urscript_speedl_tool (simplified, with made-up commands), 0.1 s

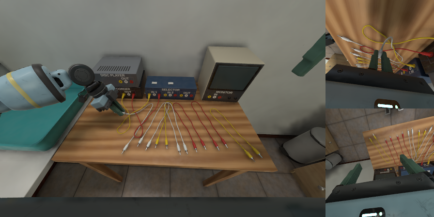R 334 108 199, 0 100 0, -100 0 0, 110. L -196 394 324, 40 91 -5, 11 0 99, 11. Base. Head 0 49. Camera 480, 0 75 66, 100 0 0

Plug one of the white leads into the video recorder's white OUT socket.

right: speedl(in_tool([0.000, 0.000, 0.000, 0.00, 0.00, 0.00]), a=5)
right: rq_move(0)
left: speedl(in_tool([0.005, 0.108, 0.011, -0.74, -0.01, -1.51]), a=5)
left: rq_move(254)
set_base([0.000, 0.000, 0.00])
set_head([0.00, 0.00])
